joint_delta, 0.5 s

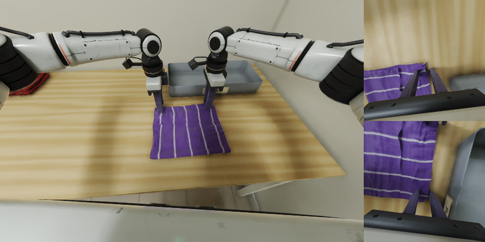R joints 93 15 -98 64 96 -85 -49, 564 -92 28, -1 0 -100, 99 13 -1, 33. L joints 96 24 -102 78 98 -82 -30, 534 121 28, 0 0 -100, 99 13 0, 38. Torso joints 274. Base. Head 3 53. Camera 144 4 435, 60 3 -80, 5 -100 0

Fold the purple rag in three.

R483499496500488515501495 L482499495500487515502494 B500500500 E500499
